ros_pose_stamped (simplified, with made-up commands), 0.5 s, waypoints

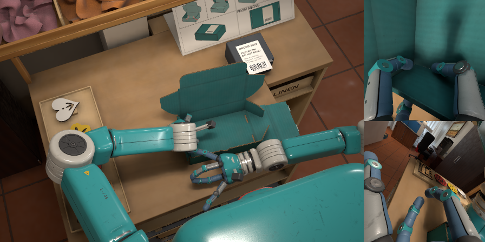R 293 94 86, 9 98 -15, 98 -11 -14, 126, tips 0 -90 114, 10 0 123, 0 87 115, -10 0 123. L 464 81 19, 46 -9 -88, -65 -72 -26, 18, tips 0 25 120, 33 0 120, 0 -7 118, -9 0 119. Base. Camera -56 225 1168, 43 -13 -89, -33 -94 -2
right_pose: {position: {x: 0.2925, y: 0.0940, z: 0.0862}, orientation: {x: -0.596, y: -0.471, z: -0.448, w: 0.472}}
right_gripper: {position: 0.1261}
right_thumb: {thumb_x: 0.0000, thumb_y: -0.0899, thumb_z: 0.1139}
right_index: {index_x: 0.0104, index_y: 0.0000, index_z: 0.1229}
right_middle: {middle_x: 0.0000, middle_y: 0.0869, middle_z: 0.1149}
right_ring: {ring_x: -0.0096, ring_y: 0.0000, ring_z: 0.1231}
left_pose: {position: {x: 0.4637, y: 0.0808, z: 0.0189}, orientation: {x: -0.896, y: 0.372, z: -0.237, w: 0.047}}
left_gripper: {position: 0.0181}
left_thumb: {thumb_x: 0.0000, thumb_y: 0.0248, thumb_z: 0.1196}
left_index: {index_x: 0.0327, index_y: 0.0000, index_z: 0.1196}
left_middle: {middle_x: 0.0000, middle_y: -0.0067, middle_z: 0.1184}
left_ring: {ring_x: -0.0087, ring_y: 0.0000, ring_z: 0.1192}
base: {forward: 0.0000, left: 0.0000, turn_left: 0.000}

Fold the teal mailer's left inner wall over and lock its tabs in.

right_pose: {position: {x: 0.2922, y: 0.0942, z: 0.0571}, orientation: {x: -0.596, y: -0.471, z: -0.448, w: 0.472}}
right_thumb: {thumb_x: 0.0000, thumb_y: -0.0907, thumb_z: 0.1135}
right_middle: {middle_x: 0.0000, middle_y: 0.0878, middle_z: 0.1150}
left_pose: {position: {x: 0.4633, y: 0.0810, z: 0.0166}, orientation: {x: -0.896, y: 0.373, z: -0.237, w: 0.049}}
left_gripper: {position: 0.0151}
left_thumb: {thumb_x: 0.0000, thumb_y: 0.0256, thumb_z: 0.1219}
left_index: {index_x: 0.0331, index_y: 0.0000, index_z: 0.1196}
left_middle: {middle_x: 0.0000, middle_y: -0.0029, middle_z: 0.1158}
left_ring: {ring_x: -0.0063, ring_y: 0.0010, ring_z: 0.1179}
